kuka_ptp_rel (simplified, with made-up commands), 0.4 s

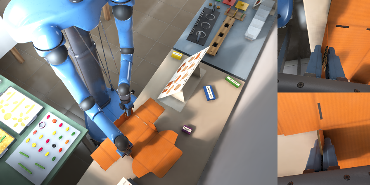R joints 1 16 79 3 -93 -5, 540 -210 46, 3 5 -100, -8 100 5, 7. L joints -45 -10 108 -4 -81 -42, 344 -29 51, 25 -16 -95, 97 7 25, 14. Torso joints 714. Base. Camera 897 -392 1507, -37 32 -87, 68 73 -2

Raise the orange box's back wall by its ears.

R: PTP_REL {A1 0.96, A2 -12.89, A3 14.56, A4 1.80, A5 15.48, A6 -1.93}
R: GRIP(0.1)
L: PTP_REL {A1 0.07, A2 0.07, A3 -0.09, A4 0.04, A5 -0.01, A6 -0.07}
L: GRIP(0.0)
